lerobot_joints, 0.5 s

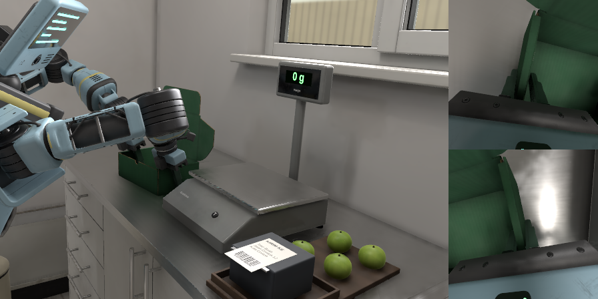R joints 147 46 -121 115 -96 65 -111, 532 -223 27, 34 0 -94, 0 -100 0, 9. L joints 148 9 -120 99 -84 57 -94, 534 0 33, 34 -5 -94, -2 -100 5, 24. Torso joints 381. Base. Camera -226 -1211 464, 67 70 -25, 73 -68 5
{"right_j1.pos": 146.6, "right_j2.pos": 45.5, "right_j3.pos": -120.9, "right_j4.pos": 115.0, "right_j5.pos": -95.6, "right_j6.pos": 64.9, "right_j7.pos": -110.7, "right_grip.pos": 8, "left_j1.pos": 148.1, "left_j2.pos": 8.9, "left_j3.pos": -120.0, "left_j4.pos": 98.8, "left_j5.pos": -84.4, "left_j6.pos": 57.5, "left_j7.pos": -94.0, "left_grip.pos": 22, "t1.pos": 381.2, "forward.pos": 0.0, "left.pos": 0.0, "turn_left.pos": 0.0}

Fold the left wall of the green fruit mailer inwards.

{"right_j1.pos": 146.6, "right_j2.pos": 45.7, "right_j3.pos": -121.0, "right_j4.pos": 114.7, "right_j5.pos": -95.5, "right_j6.pos": 65.0, "right_j7.pos": -111.5, "right_grip.pos": 0, "left_j1.pos": 147.8, "left_j2.pos": 7.7, "left_j3.pos": -120.6, "left_j4.pos": 97.6, "left_j5.pos": -83.9, "left_j6.pos": 59.3, "left_j7.pos": -94.5, "left_grip.pos": 1, "t1.pos": 381.0, "forward.pos": 0.1, "left.pos": 0.0, "turn_left.pos": 0.0}
